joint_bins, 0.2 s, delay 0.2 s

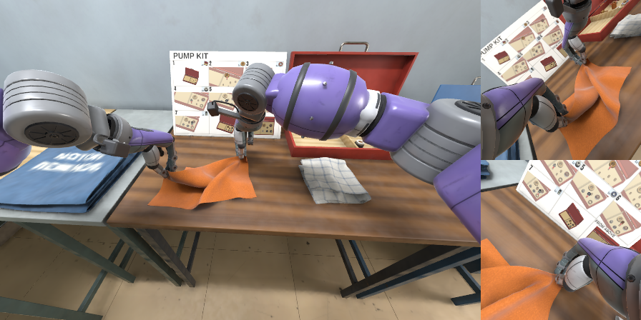R joints 126 19 -85 88 67 -82 64, 588 21 840, -21 0 -98, 97 11 -21, 0, tips 16 44 122, 23 56 125, 5 54 124, -10 43 55. L joints 132 72 -89 132 70 -67 46, 481 195 873, 0 0 -100, -95 32 0, 0, tips 13 -38 124, 24 -50 125, 6 -51 125, -10 -43 55. Torso joints 263. Base. Head 3 41. Camera 213 4 1152, 75 4 -66, 5 -100 0

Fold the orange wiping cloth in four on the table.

137 133 129 157 116 117 152 0 128 128 128 128 128 128 128 128 128 128 128 128 135 133 135 123 140 120 121 0 128 128 128 128 128 128 128 128 128 128 128 128 128 128 128 128 128 128
